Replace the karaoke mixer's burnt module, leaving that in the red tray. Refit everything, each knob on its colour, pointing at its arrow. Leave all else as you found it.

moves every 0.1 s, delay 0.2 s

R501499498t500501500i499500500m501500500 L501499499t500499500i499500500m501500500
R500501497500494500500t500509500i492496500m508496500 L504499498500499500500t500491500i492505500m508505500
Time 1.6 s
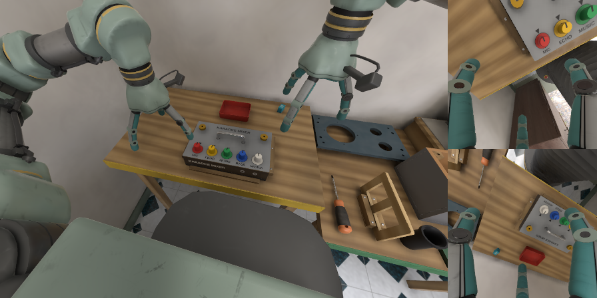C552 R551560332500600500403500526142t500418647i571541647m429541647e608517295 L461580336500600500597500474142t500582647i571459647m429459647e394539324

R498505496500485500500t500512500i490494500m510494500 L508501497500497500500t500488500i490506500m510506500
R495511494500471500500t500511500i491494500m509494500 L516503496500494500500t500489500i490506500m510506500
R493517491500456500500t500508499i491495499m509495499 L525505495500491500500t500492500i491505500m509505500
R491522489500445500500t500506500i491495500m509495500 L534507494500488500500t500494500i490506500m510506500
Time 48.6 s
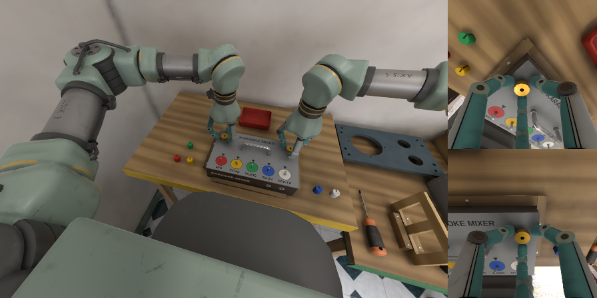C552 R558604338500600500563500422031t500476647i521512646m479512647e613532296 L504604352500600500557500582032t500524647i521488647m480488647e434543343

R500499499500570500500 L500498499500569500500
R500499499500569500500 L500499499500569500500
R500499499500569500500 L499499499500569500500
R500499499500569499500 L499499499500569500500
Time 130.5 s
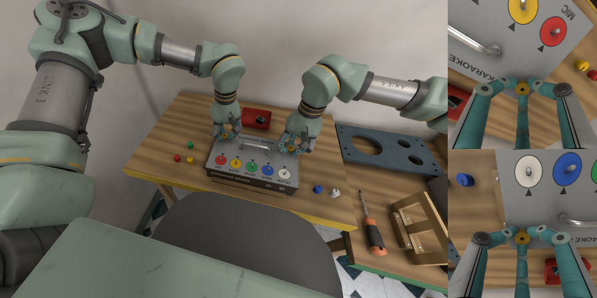C552 R558604338500600499433500574020t500482646i515509646m484508646e615542297 L504603352499600500434499425020t500518647i515491646m484492646e438525341

Rt500507497i492496496m508495496 L500498500t500493497i493505497m509504496
R500499500500497500500t500501500i500499500m501500500 L500498500501497500500t500499500i499500500m501500500
R500499499500486500500t500499500i501501500m499501500 L500498500501486500500t500501500i501499500m499499500
R500500499500471500500t500498500i502502500m498501500 L499499500500472500500t500502500i502499500m497499500
R500500499500453500500t500497500i503502500m497502500 L499500499500454500500t500503499i503498499m497498499
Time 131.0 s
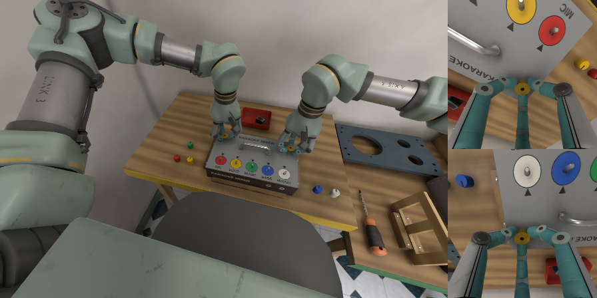C552 R558604338500600499433500574021t500481647i516509646m484508646e615542297 L504603352499600500434499425021t500519647i516491647m484491646e438525341

R500499499500441500500 L499500499500441500500t500503500m497498500
R500498499500434501500t500498500 L500499498501434500500t500503499m499499500
R499499498500431501500m499501500 L500499498501432500500i501499500m499500500e497514503
R499499499500431500500t500499500i501501500m499501500 L500499499500432500500t500501500m499499501
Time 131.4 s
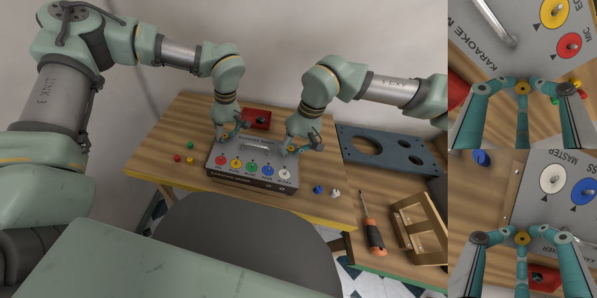C552 R558604338500600499407501536028t500478647i519511646m481510646e614539296 L504604352499600500474500403028t500522647i519489646m481490646e437527341

R499499499501430500500 L499499499500431499500
R500498499500431500500t500499500 L499499500500431499500
R500499499500431500500 L499499499501431500500
R500498499500431500500 L500499498500432500500
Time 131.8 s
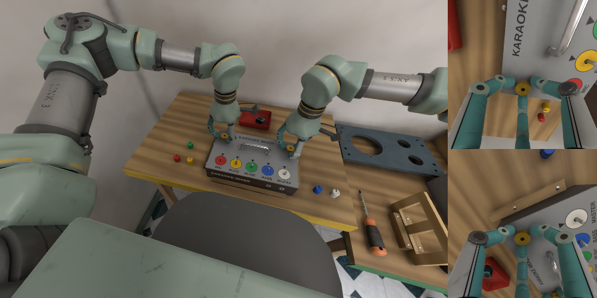C552 R558604338500600500411500455031t500477647i520512646m480511646e614535296 L504603352499600499553500415031t500524647i520489646m480489647e436531342

R500499499500430500500 L500499498500431500500i501499501
R500499499500430500500 L500499499500431500500
R500499499500431500500 L500499499500431500500
R500499499500431500500 L500499499500432500500
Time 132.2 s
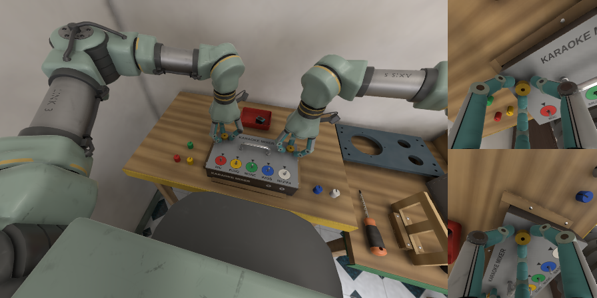C552 R558604338500600500474500403031t500476647i520512646m479511646e613531296 L504604352500600499598500482031t500524647i520489646m479488647e435535342

R500498499500431500500 L500499499500432500500
R500498499500430500500 L500499499501432500500
R500498499500430501500 L500499499501431500500
R500499499500431501500 L500499498500431500500
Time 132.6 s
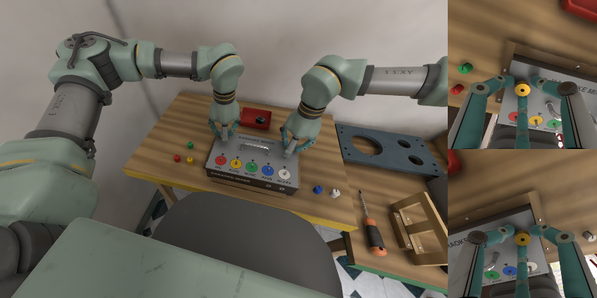C552 R558604338501600500554500416031t500476647i520512646m479511646e612528296 L504604352501600499580500561032t500524647i521488647m479488647e434539343

R500499499500431500500 L500499498500431500500
R500499499500431500500 L500499499500431500500
R499499499500430500500 L500499499500432500500
R499498499500430500500 L500499499500432500500
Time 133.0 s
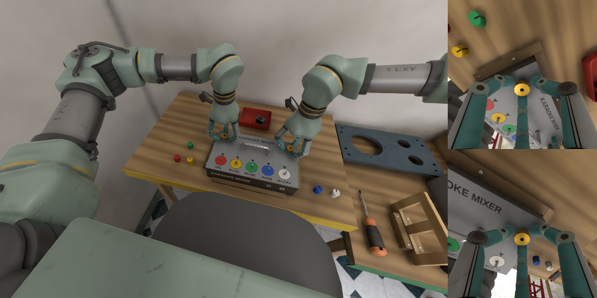C552 R558604338500600500599500484031t500476647i520512646m479511646e611526295 L504604352501600500509500600032t500524647i521488647m479488647e434544343

R500499499500431500500 L500499499500432500500e505520501
R500499498500431500500 L500499499500431500500
R500499499500431500500 L500499499500431500500
R500498499500430500500 L500500499500431500500
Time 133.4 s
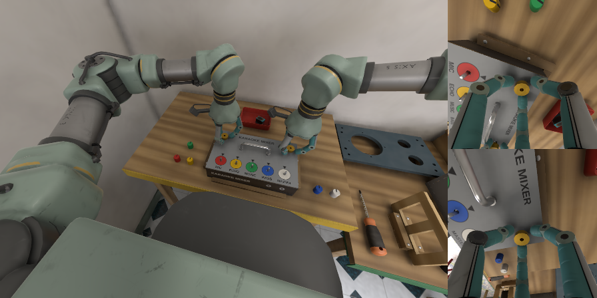C552 R558604338500600500577500563031t500476647i520512646m479511646e610523295 L504604352500600500433500574032t500524647i521488647m479488647e434550343

R500499499500432500500t500505500i497498500m503498500 L499499499500433500500t500495500i496503500m504502500
R500499499500440500500t500506500i496498500m504498500 L499499499500441500500t500494500i495503500m505503500
R500499499500452500500t500506500i496498500m504498500 L500499499500452500500t500494500i495503500m505503500
R500499499500470500500t500501500i496498500m504498500 L500499499500471500500t500494500i499500500m505503500
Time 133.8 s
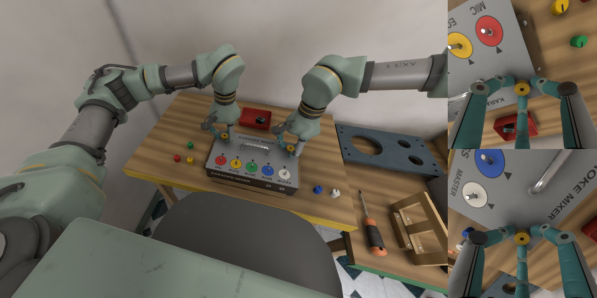C552 R558604338500600500505500600030t500477647i520512646m480511646e609521295 L504604352500600500400500500031t500523647i520488647m480489647e435557343

R500499499500488500500i496497500m504498500 L500499499500488500500t500500499i499500499m505503500
R500499499500510500500t500505498i497497498m504498498 L500499499500510500500t500494497i491505496m507504496
R500499499500528500500t500512495i490494494m511495494 L500499499500528500500t500489494i484508492m512508492
R500499499500546500500t500517492i484491490m517491490 L500499498500547500500t500488495i484509492m513508492
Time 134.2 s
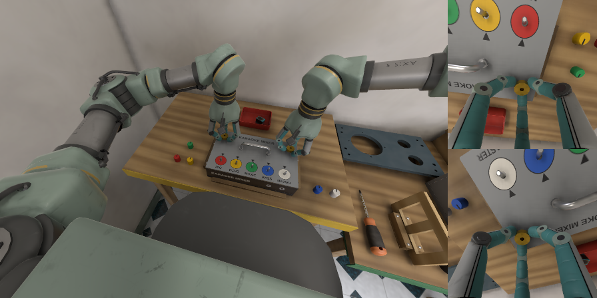C552 R558604338500600500462500592023t500480648i516510647m483509647e609521295 L504604352500600500409500458023t500519648i519490648m485491648e436560343

R499498499500559500500t500517491i482490489m517489489e500502501 L500498499500559500500
R499498499500567500500t500516492 L500498499500567500500i487509493
R499498500500569500500i482491490 L499498499500569500500
R499498500501569500500 L499498499500569500500i487510493m514506493
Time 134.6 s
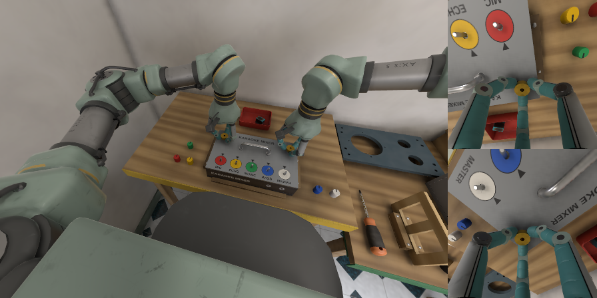C552 R558604338500600500507500600020t500482646i516508646m485509646e609522295 L504604352500600500400500503020t500518646i516490647m485492646e435556344

R500498500501569500500m516488490 L499498499500569500500t500487494i485511491m516507491
R500498499501570500500 L499498499500569500500t500486493i484512490m518509490
R500498499500570500500 L499498499500570500500t500485493i482513489m519510489
R500498499500570500500 L499498499500570500500
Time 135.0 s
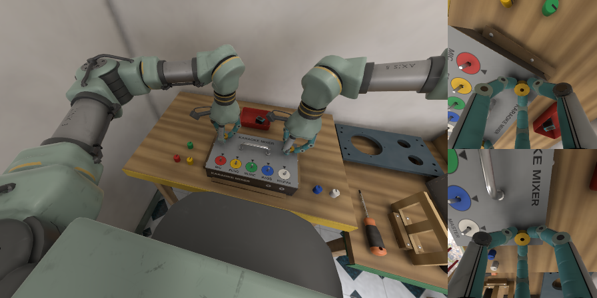C552 R558604338500600500578500562019t500482646i515509646m485509646e610523295 L504604352500600500435500576020t500518646i516490647m485492647e434549344

R500498500500570500500 L499498499500570500500m519510488
R500498500500569499500 L499498499500569500500
R499498499500569499500 L499498500500569500500e500489499
R499498499500569500500 L499498500500569500500
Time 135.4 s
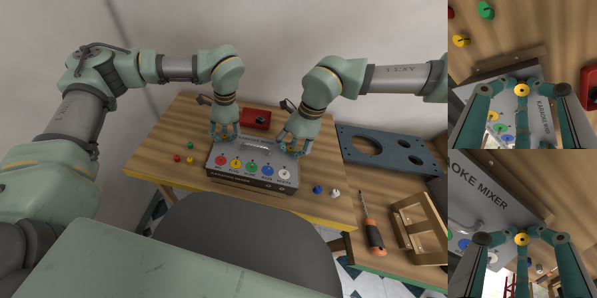C552 R558604338500600500598500483019t500482646i515509646m485509646e611526295 L504604351500600500513500599019t500517646i516490646m485492647e434543343

R500498499501570500500 L499498500500569500500
R500498499500570500500 L499498500500569500500
R500498499500570499500 L499498500500570500500
R499498500500570500500 L499498500500570500500i483514489m520509488
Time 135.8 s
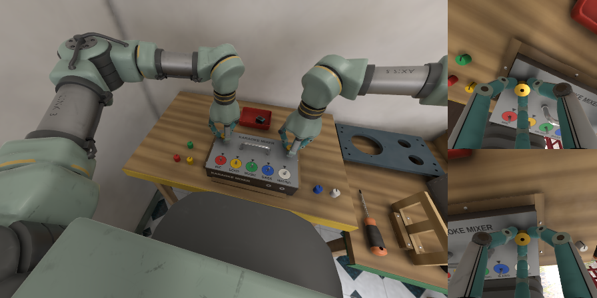C552 R558604338500600500553500415019t500482646i515509646m485509646e612528296 L504604351500600499582500557019t500517646i515490646m484492646e434539343

R499498499500569500500e500506502 L499498500500570500500
R500498499500569500500 L500498500500569500500
R500498499500569500500 L500498500500569500500
R499498499500570500500 L500498500500569500500
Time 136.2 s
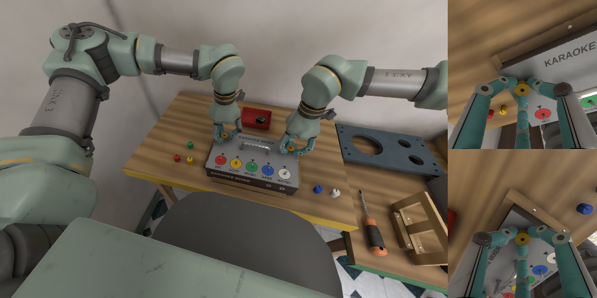C552 R558604338500600500482500402019t500483646i515509646m485509646e613531296 L504604351500600499599500486019t500518647i516491646m485492646e435534342

R499498499500570500500 L500498500500570500500
R499498499500570500500 L500498500500570500500
R499498499500569500500 L500498500500570500500
R500498499500569500500 L500498500500569500500
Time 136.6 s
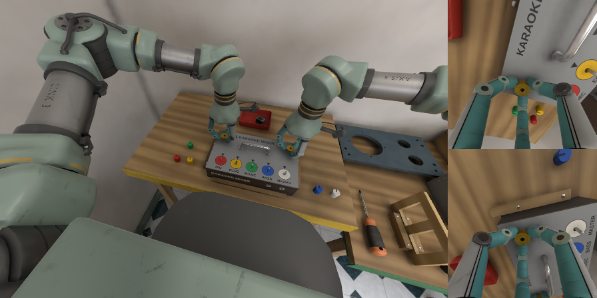C552 R558604338500600500410500457019t500483646i516509646m485509646e614535296 L504604351499600499547500412019t500518647i516492646m485492646e436530342

R500498499500568500500 L500498500500568500500
R499498499500560500500 L500498499500560500500
R499498499500549500500 L500498499500549500500t500484492i483512490m518510490
R500498499500530500500t500515493i482491490m516487490 L500498499500530500500
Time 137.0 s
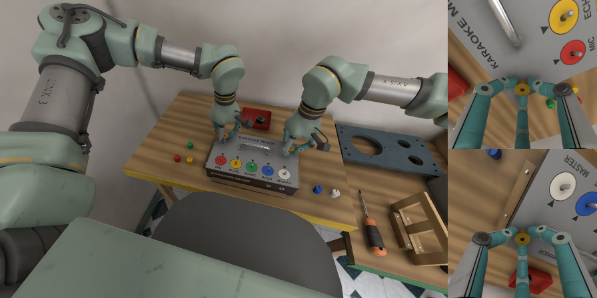C552 R558604338500600500407500538019t500483646i516509646m485509646e615539296 L504604352499600500467499406019t500518647i516492646m485492646e437527341

Lt500489495i488509494m513507494
Lm513507493
hold
hold
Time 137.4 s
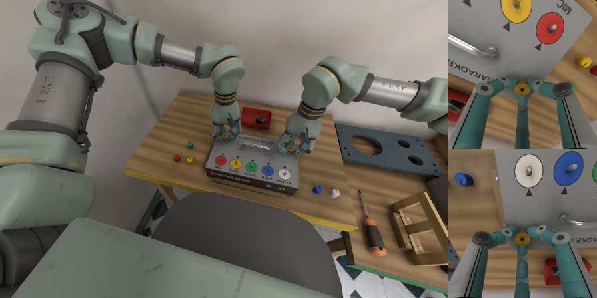C552 R558604338500600500433500574019t500482646i515509646m485509646e615542296 L504604352499600500429499430020t500518647i516491647m485492646e437525341

hold
hold
R499497499
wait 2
R500497499t500508497i491495496m509494496 L500498499t500494498i494505497m507504497
R500496499500498500500t500501500i500500501m501500500 L500497499500498500500t500499500i499500500m501500500
R500497499500487500500t500499500i501501500m499501500 L500498499500487500500t500501500i501499500m499499500
R500498499500472500500t500498499i502501499m498501499 L500499499500472500500t500502500i502499500m498499500
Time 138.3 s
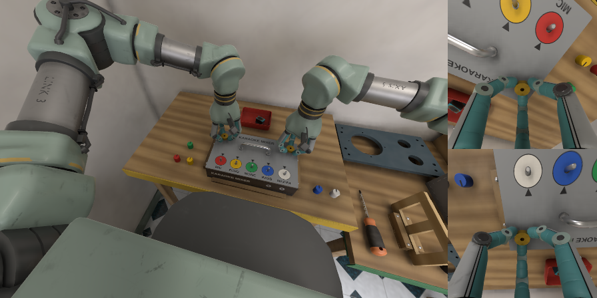C552 R558604338500600500433500574020t500482647i515509646m484508646e615542296 L504604352499600500429499430020t500518647i517491647m485492646e437525341

R499499499500454500500t500497499i503501499m497501499 L500499499501454500500t500503499i503498499m497498499
R499499499500441500500t500497499i503501499 L500499499501441500500t500504499i504498499m496498499
R500499499500434500500t500497500i502501500m498501500 L499499499500434500500t500504499i502498500
R500499499500431500500 L499499499500431500500t500502500
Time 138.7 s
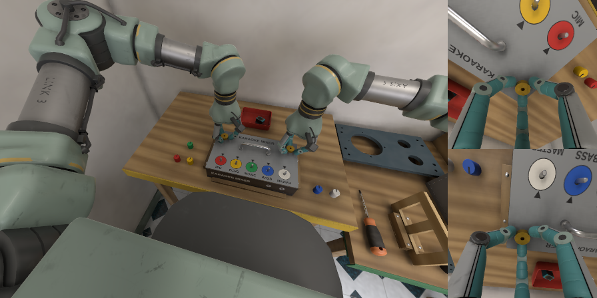C552 R558604338500600500415500553026t500479647i518511646m482510646e615540296 L504604352499600500451500413026t500522647i519490647m483490647e437526341

R500499499500431500500m499501501 L499499499500431500500
R499499499500430500500i501500501 L500499499501431500500t500499500
R499498499500430500500 L500499499501431500500
R500499499500430500500m500501500 L500499499501431500500e497517503
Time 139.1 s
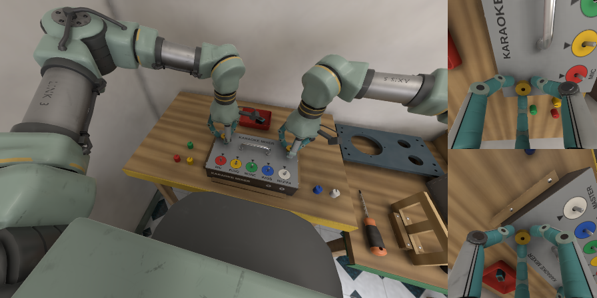C552 R558604338500600499403500475030t500476646i520512646m480511646e614536296 L504604352499600499530500404032t500525647i521488647m480489646e437529342

R500498499500431500500 L500499498500431500500
R500499499500431500500 L500499499500431499500
R500498499500431500500 L500498499500430500500
R500498499500431500500 L499499499500430500500
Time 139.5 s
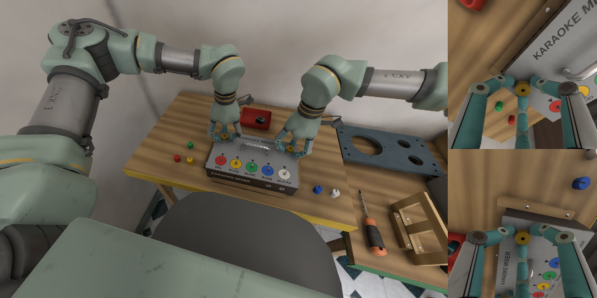C552 R558604338500600500446500416031t500476646i521512647m479512647e613532296 L504604352500600500586500449032t500524647i521488647m480489646e435534342

R500499498500431500500 L499499498500431500500
R500499499500430501500 L499499499501431500500
R499499499500430501500 L500498499501431500500
R500498499500430501500 L500499499500431500500
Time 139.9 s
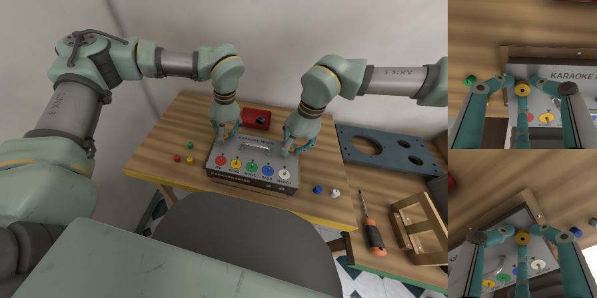C552 R558604338501600500536500407032t500476646i521512647m479512647e612528296 L504604352500600499592500539032t500524646i521488647m480489646e434538343

R500499499500431500500 L500499499500431500500
R500499499500431500500 L500499498500431500500
R499499499500431500500 L500498499500431500500
R500498499500431500500 L500499499500431500500
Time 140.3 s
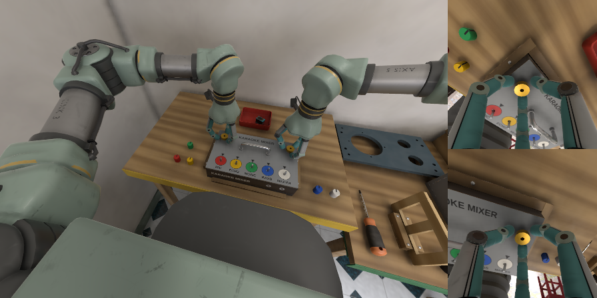C552 R558604338500600500589500455032t500476646i521512647m479512647e611526295 L504604352501600500542500591032t500524646i521488647m480489646e434543343

R500498499501430500500 L500499499500431500500
R500499499500430500500 L500499498500430500500
R500499498500430500500 L500499498500431500500
R500499499500431500500 L500498499500431500500
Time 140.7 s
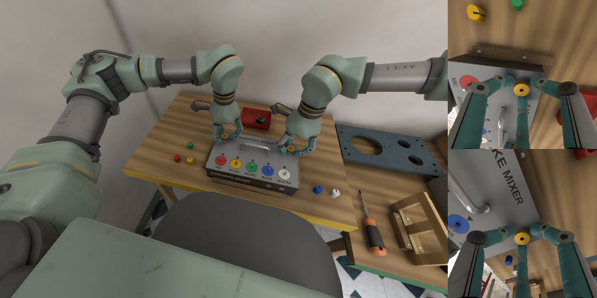C552 R558604338500600500589500546032t500476646i521512647m479512647e610524295 L504604352501600500452500588032t500524646i521488647m480489646e434549343

R500498499500431501500 L500499499500431500500
R500499499500433500500t500504500i496498500m504498500 L500498499500432500500t500496500i496502500m503501501
R500499499500440500500t500505500i495497500m504497500 L500499499500440500500t500495500i495503500
R500499499500451500500t500505500m504497500 L500499499500452500500t500495500i495503499m504502500
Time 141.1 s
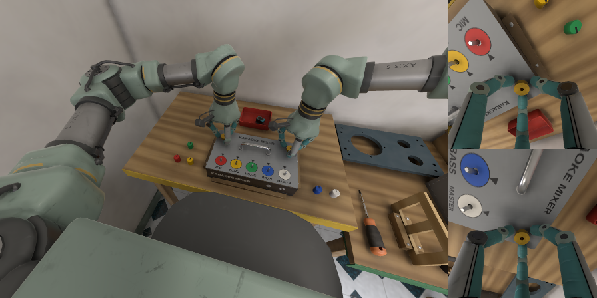C552 R558604338500600500525500597032t500476646i521512647m479512647e610522295 L504604352500600500403500523032t500524646i521488647m480489646e435554343

R499499499500470500500t500505500i495497500m504497500 L500499499500470501500t500495500i495503500m505503500
R500498499500488500500t500499500i499500500m502499500 L500499499500488501500t500500499i499500500m505503500
R500499499500510500500t500506497i492495496m508497496 L500499499500510500500t500499499i497500499m501501499
R500499499500528500500t500512494i486491492m515493492 L500499499500528500500t500493497i490504495m507505496
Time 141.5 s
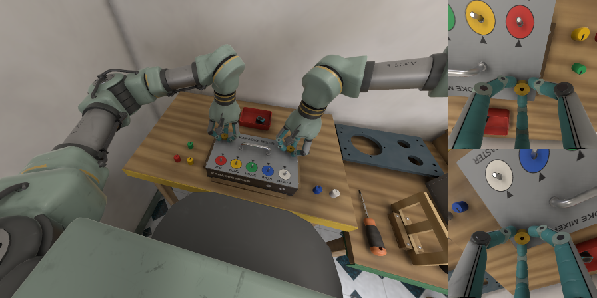C552 R558604338500600500464500593023t500480647i517510647m483509647e609521295 L504604352500600500408500461023t500519647i518491647m483490647e436559343

R500499499500547500500e499503502 L500499499500547500500t500488496i485508492m513507493
R500498499500559500500m512492493 L500498499500559500500t500488495i486509492m514506493
R499498499500566500500i486493493 L499498500500567500500
R499498499500569500500 L499498499500569500500
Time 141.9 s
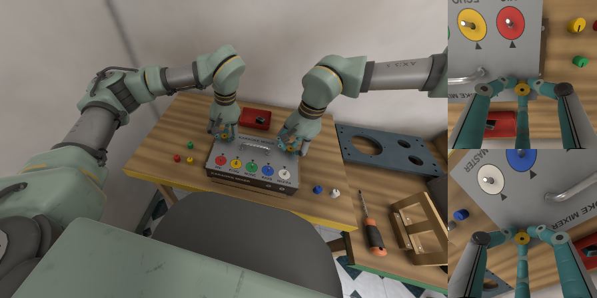C552 R558604338500600500488500599020t500482646i516508647m485510646e609521295 L504604351499600500401499485021t500518646i516490647m484492646e436557343

R499498499500570500500i486494493 L500498499500569500500i487510493
R499498499500570500500i485493492m512491493 L500498499500569499500t500489495i485511491m515507492
R499498499500569500500t500512495i483492491m514490492 L500498499500569499500t500490496i487510493m513506493
R499498499500569499500t500514493i482491489m516489490 L499498499500570500500t500489495i485511491m515507492
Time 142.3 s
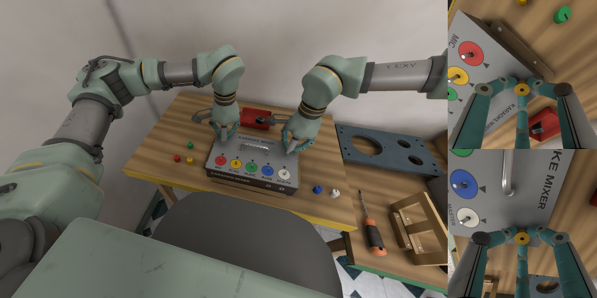C552 R558604338499600500564500577020t500482646i516508647m485509646e610523295 L504604352500600500422499562020t500518646i516491647m484491646e434550344

R499498499500569499500i481490489m517489490 L499498499500570500500t500487494i483512490m517508491
R499498499500570500500t500514493 L499498499500570500500t500489495i485511491m515507492e503490500
R500498499501570500500 L499498500500569500500t500487494i483512490m517508490
R500498499501570500500 L499498500500569500500t500486493i482513489m519509489
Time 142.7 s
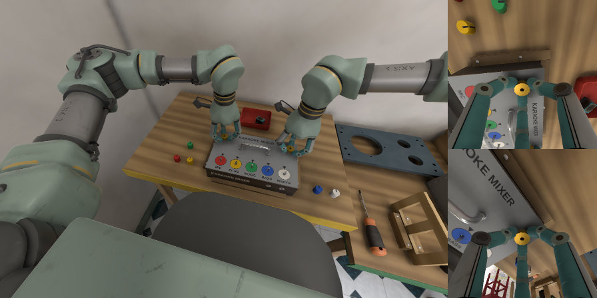C552 R558604338500600500600500504020t500482646i515509646m484509646e611525295 L504604351500600500494500600020t500517646i516491646m485491646e434544343

R499498499500569499500e499506502 L499498500500569500500
R499498499500569500500 L499498500500569500500
R499498499500570500500 L499498500500569500500
R499498499500570500500 L499498500500570500500
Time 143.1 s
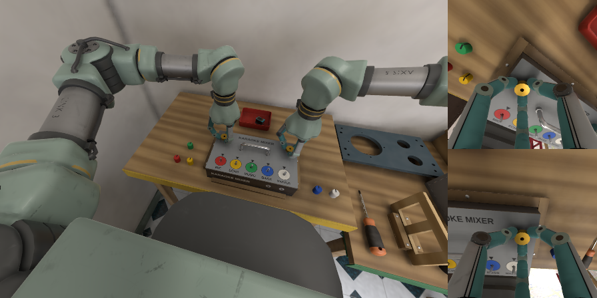C552 R558604338500600500569500428020t500482646i515509646m484509646e612528296 L504605352500600499570500571019t500517646i516491646m485491646e434541343

R499498499500570500500 L499498500500570500500
R499498500500569500500 L499498500500570500500
R499498500500569500500 L499498500500569500500
R499498500500569500500 L500498500500569500500
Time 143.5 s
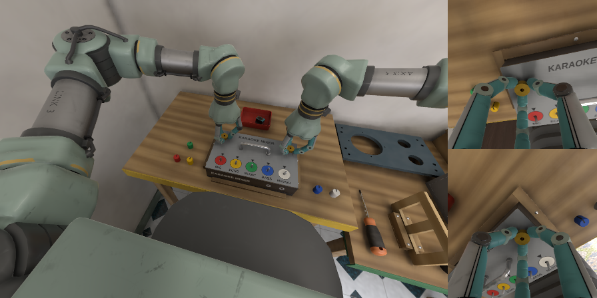C552 R558604338500600500493500400020t500482646i515509646m485509646e612530296 L504604351500600499600500495019t500517646i516491646m485491646e435535343

R499498500500570500500 L500498500500569500500
R499498499500570499500 L500498500500569500500
R500498499500570499500 L500498500500570500500
R500498500500569500500e500510502 L500498500500570500500
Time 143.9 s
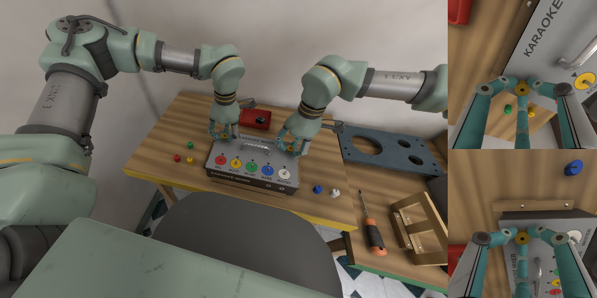C552 R558604338500600500428500431020t500482646i515509646m485509646e613534296 L504604352499600499571500430019t500518646i516492646m485491646e436531342

R500498500500569500500 L500498500500570500500
R500498499500568500500m516488490 L500498500500568500500
R500498499500560500500 L500498500500560500500
R500498499500549500500 L500498499500548500500
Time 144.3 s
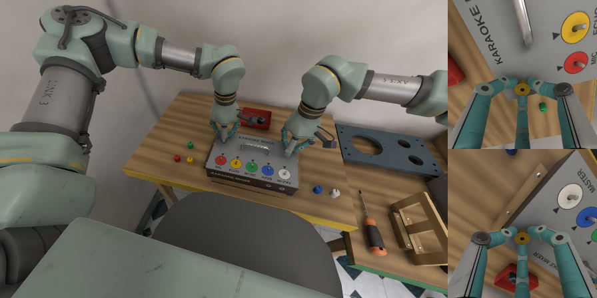C552 R558604338500600499402500518020t500482646i515509646m485509646e614538296 L504604352499600500485500401019t500518646i516492646m485491646e437528341

R500498499500530500500 L500498499500530500500
hold
Lt500489496i487509493m512506494
hold
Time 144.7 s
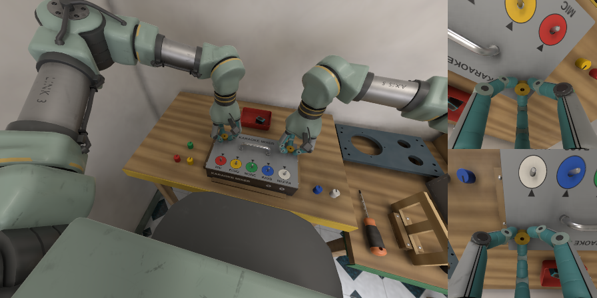C552 R558604338499600499431500572019t500482646i515509646m485509646e615542296 L504604352499600500430500429019t500518646i516492646m485491646e437526341

Lt500489495
Rt500511495i485492492m513491493 Lt500492496i490507495m510504495
Rt500504499i495497498m504497498 Lt500497499i497502499m503501499
R500497499500498500500t500499500i501500500m499500500 L500497499500498500500t500501500i501500500m499500500
R500498499500487500500t500498500i502501500m498501500 L500498499500487500500t500502500i502499500m498499500
R500499499500472500500t500497500i502502500m497501500 L500499499500472500500t500503500i502499500m498498500
R499499499501454500500t500497499i502501499m497502499 L500500499500454500500t500504500i503498500m497498500
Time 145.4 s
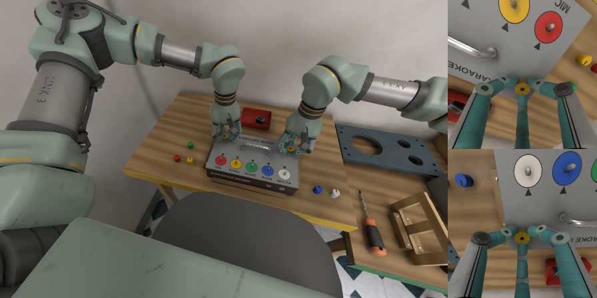C552 R558604338499600499432500574022t500481647i516509647m484509646e615542296 L504604352499600500428500431022t500519647i517492647m484491647e438525341

R499499499501441500500m498501500 L499500499500441500500i503498500
R499499499500434500500t500499500m499501500 L499499499500433500500m498499500
R500499499500431500500i502501500m499501500 L499499499501431500500i501498500
R500499499500431500500m499501500 L499499499501430500500
